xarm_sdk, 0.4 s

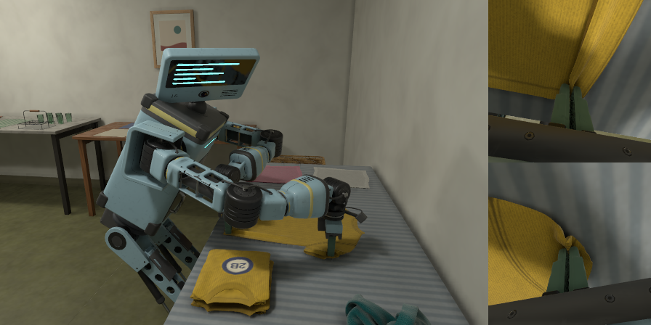R 613 -227 795, 1 0 -100, 0 -100 0, 2. L 261 -128 795, 1 -1 -100, 0 -100 1, 4. Base. Camera 497 -1236 1388, -15 95 -29, 99 16 -1
right.set_servo_cartesian([612.6, -227.0, 794.8, 179.8, -0.4, 0.1])
right.set_gripper_position(18)
left.set_servo_cartesian([261.1, -127.8, 794.6, 179.4, -0.3, -0.1])
left.set_gripper_position(27)
base.move(0.0, 0.0, 0.0)

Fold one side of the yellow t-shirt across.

right.set_servo_cartesian([612.1, -222.6, 807.7, 179.6, -0.2, 0.2])
right.set_gripper_position(0)
left.set_servo_cartesian([261.3, -125.8, 798.6, 179.0, -0.4, -0.1])
left.set_gripper_position(6)
